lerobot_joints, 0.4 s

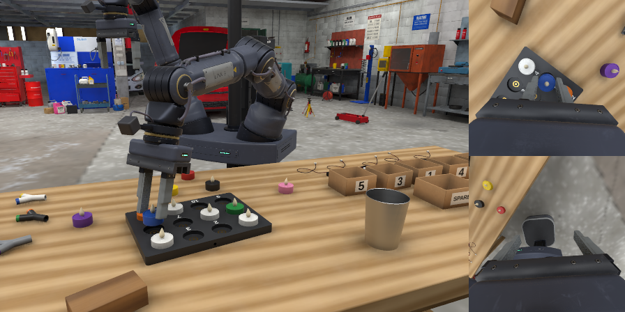R joints -23 14 1 84 -19 90 25, 422 -151 301, 0 0 -100, 0 -100 0, 110. L joints 1 70 7 30 -27 66 1, 748 207 56, 27 -3 -96, -9 -100 0, 36. Torso joints 506. Camera 1188 584 318, -87 -42 -28, -43 90 0
{"right_j1.pos": -22.9, "right_j2.pos": 14.3, "right_j3.pos": 1.0, "right_j4.pos": 84.1, "right_j5.pos": -18.6, "right_j6.pos": 90.0, "right_j7.pos": 25.2, "right_grip.pos": 100, "left_j1.pos": 0.6, "left_j2.pos": 69.8, "left_j3.pos": 6.7, "left_j4.pos": 29.6, "left_j5.pos": -26.6, "left_j6.pos": 66.3, "left_j7.pos": 0.6, "left_grip.pos": 32, "t1.pos": 505.7}

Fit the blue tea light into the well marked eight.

{"right_j1.pos": -22.8, "right_j2.pos": 14.3, "right_j3.pos": 1.0, "right_j4.pos": 84.0, "right_j5.pos": -18.6, "right_j6.pos": 90.0, "right_j7.pos": 25.2, "right_grip.pos": 100, "left_j1.pos": 0.8, "left_j2.pos": 70.2, "left_j3.pos": 6.6, "left_j4.pos": 29.9, "left_j5.pos": -26.6, "left_j6.pos": 65.6, "left_j7.pos": 0.6, "left_grip.pos": 0, "t1.pos": 505.7}
